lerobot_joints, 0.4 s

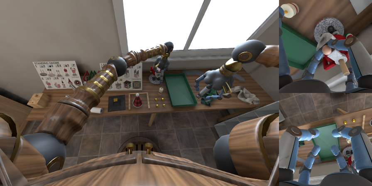R joints 91 108 -90 139 101 -76 12, 423 -405 376, 0 1 -100, 82 57 0, 54, tips 0 -36 179, 37 0 179, 0 37 179, -37 0 179. L joints -10 77 -83 49 67 -83 -29, 798 -202 199, 15 3 -99, -2 100 3, 25, tips 0 23 178, 127 0 171, -1 -22 178, -128 0 172. Torso joints 402. Base. Head 0 57. Camera 107 -5 869, 54 0 -84, 0 -100 0
{"right_j1.pos": 91.4, "right_j2.pos": 107.5, "right_j3.pos": -90.4, "right_j4.pos": 139.4, "right_j5.pos": 101.4, "right_j6.pos": -76.3, "right_j7.pos": 11.9, "right_grip.pos": 27, "right_thumb_x.pos": 0.0, "right_thumb_y.pos": -36.4, "right_thumb_z.pos": 179.2, "right_index_x.pos": 36.6, "right_index_y.pos": 0.3, "right_index_z.pos": 178.7, "right_middle_x.pos": -0.1, "right_middle_y.pos": 36.7, "right_middle_z.pos": 178.7, "right_ring_x.pos": -36.7, "right_ring_y.pos": 0.0, "right_ring_z.pos": 178.8, "left_j1.pos": -10.3, "left_j2.pos": 76.8, "left_j3.pos": -83.1, "left_j4.pos": 48.7, "left_j5.pos": 67.2, "left_j6.pos": -83.3, "left_j7.pos": -29.4, "left_grip.pos": 13, "left_thumb_x.pos": 0.0, "left_thumb_y.pos": 22.5, "left_thumb_z.pos": 178.0, "left_index_x.pos": 127.0, "left_index_y.pos": 0.0, "left_index_z.pos": 170.7, "left_middle_x.pos": -1.0, "left_middle_y.pos": -21.6, "left_middle_z.pos": 178.1, "left_ring_x.pos": -127.9, "left_ring_y.pos": 0.0, "left_ring_z.pos": 171.7, "t1.pos": 402.0, "forward.pos": 0.0, "left.pos": 0.0, "turn_left.pos": 0.0, "pan.pos": -0.1, "tilt.pos": 56.9}

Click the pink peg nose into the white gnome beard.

{"right_j1.pos": 91.4, "right_j2.pos": 107.5, "right_j3.pos": -90.4, "right_j4.pos": 139.4, "right_j5.pos": 101.4, "right_j6.pos": -76.3, "right_j7.pos": 11.9, "right_grip.pos": 27, "right_thumb_x.pos": 0.0, "right_thumb_y.pos": -36.4, "right_thumb_z.pos": 179.3, "right_index_x.pos": 36.9, "right_index_y.pos": 0.3, "right_index_z.pos": 178.8, "right_middle_x.pos": -0.1, "right_middle_y.pos": 37.3, "right_middle_z.pos": 179.1, "right_ring_x.pos": -37.2, "right_ring_y.pos": 0.0, "right_ring_z.pos": 179.1, "left_j1.pos": -10.1, "left_j2.pos": 77.9, "left_j3.pos": -82.2, "left_j4.pos": 49.0, "left_j5.pos": 67.8, "left_j6.pos": -85.1, "left_j7.pos": -29.8, "left_grip.pos": 16, "left_thumb_x.pos": 0.0, "left_thumb_y.pos": 26.5, "left_thumb_z.pos": 178.2, "left_index_x.pos": 136.0, "left_index_y.pos": 0.0, "left_index_z.pos": 165.7, "left_middle_x.pos": 0.0, "left_middle_y.pos": -26.6, "left_middle_z.pos": 178.1, "left_ring_x.pos": -134.9, "left_ring_y.pos": 0.0, "left_ring_z.pos": 166.7, "t1.pos": 402.1, "forward.pos": -0.1, "left.pos": -0.1, "turn_left.pos": 0.0, "pan.pos": 0.0, "tilt.pos": 56.9}
